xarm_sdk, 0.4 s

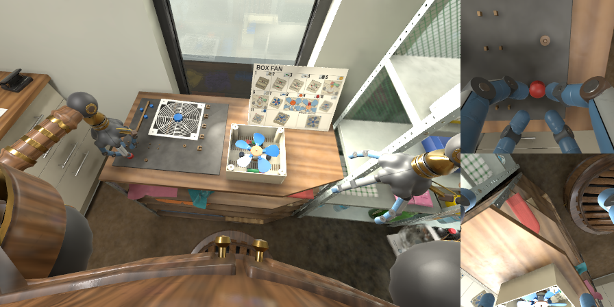R 366 -418 213, 9 15 -99, -25 96 12, 195, tips 0 -110 179, 109 0 179, 0 109 179, -109 0 179. L 496 523 76, 0 -1 -100, -73 -69 0, 37, tips 0 28 179, 29 0 179, 0 -28 179, -28 0 179. Base. Head 6 60. Camera 99 8 821, 49 5 -87, 10 -100 0
right.set_servo_cartesian([365.7, -418.2, 213.4, 173.1, 6.9, -166.0])
right.set_gripper_position(850)
right.move_thumb(0.0, -109.6, 178.9)
right.move_index(109.4, 0.0, 179.0)
right.move_middle(0.0, 109.5, 179.0)
right.move_ring(-109.4, 0.0, 179.0)
left.set_servo_cartesian([496.3, 523.1, 75.5, 179.8, -0.4, -46.6])
left.set_gripper_position(161)
left.move_thumb(0.0, 28.3, 178.9)
left.move_index(28.7, 0.0, 178.6)
left.move_middle(-0.3, -28.4, 178.6)
left.move_ring(-28.2, 0.2, 178.6)
base.move(0.0, 0.0, 0.0)
head.move(5.6, 60.2)

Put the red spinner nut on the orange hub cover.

right.set_servo_cartesian([365.8, -418.4, 213.2, 173.1, 6.9, -166.0])
right.move_middle(0.1, 109.4, 179.0)
left.set_servo_cartesian([496.4, 528.2, 69.6, 179.9, 0.0, -45.3])
left.set_gripper_position(165)
left.move_thumb(0.0, 28.5, 179.0)
left.move_index(29.1, 0.0, 178.7)
left.move_middle(-0.3, -29.2, 178.9)
left.move_ring(-28.6, 0.2, 178.7)
base.move(0.0, -0.2, 0.0)
head.move(5.5, 60.2)
